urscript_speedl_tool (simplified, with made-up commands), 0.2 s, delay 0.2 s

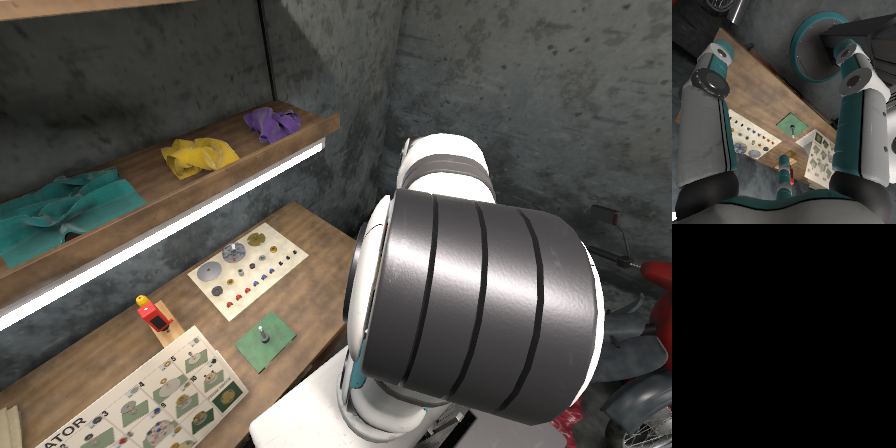R 162 523 444, 0 100 0, -79 0 -61, 158, tips 0 -90 147, 85 -28 147, 53 73 147, -53 73 147, -85 -28 147. Base. Camera 986, 0 71 70, 100 0 0

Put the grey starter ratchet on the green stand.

speedl(in_tool([-0.005, -0.003, 0.002, 0.00, 0.00, 0.00]), a=5)
rq_move(0)
set_thumb([0.000, 0.000, 0.000])
set_index([0.000, 0.000, 0.000])
set_middle([0.000, 0.000, 0.000])
set_ring([0.000, 0.000, 0.000])
set_little([0.000, 0.000, 0.000])
set_base([0.175, -0.160, -0.01])
